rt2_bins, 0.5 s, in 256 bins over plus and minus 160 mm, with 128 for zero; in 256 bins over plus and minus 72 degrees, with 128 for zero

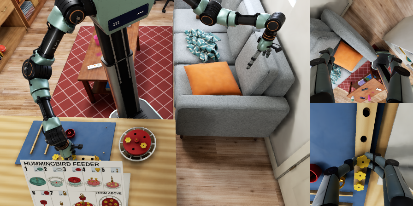R 345 -567 35, 0 0 -100, 85 -53 0, 13, tips 0 -14 144, 12 15 145, -12 16 145. L 599 488 274, 0 0 -100, 0 -100 0, 126, tips 0 75 145, 12 -74 147, -12 -74 147. Base. Camera 981 -487 1111, -48 35 -80, 61 79 -3

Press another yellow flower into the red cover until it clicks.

0 137 151 151 128 128 135 255 128 128 128 128 129 128 128 128 129 128 128 128 128 128 128 0 128 128 128 128 128 128 128 128 128 128 128 128
